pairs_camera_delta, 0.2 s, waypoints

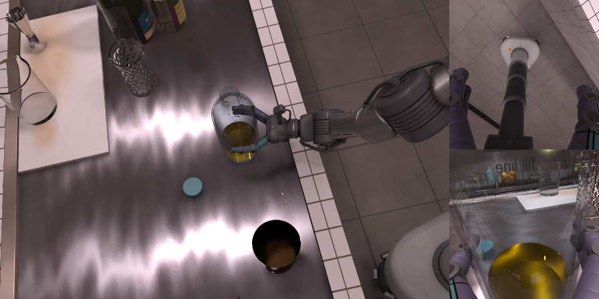R 23 -37 923, -99 2 14, 4 -89 45, 73, tips 0 -42 96, 8 42 97, -8 43 97. L 403 129 462, 13 45 88, -82 -46 35, 83, tips 0 50 96, 8 -49 97, -8 -49 97. Camera 1833, -13 -45 -88

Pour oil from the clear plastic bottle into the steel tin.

R: position x=+2 y=+3 z=+5 rotation rx=+0.1 ry=+0.0 rz=+0.0 grip=-15 thumb thumb_x=+0 thumb_y=+25 thumb_z=+0 index index_x=+0 index_y=-21 index_z=+1 middle middle_x=+0 middle_y=-21 middle_z=+1 | L: position x=+0 y=+0 z=+0
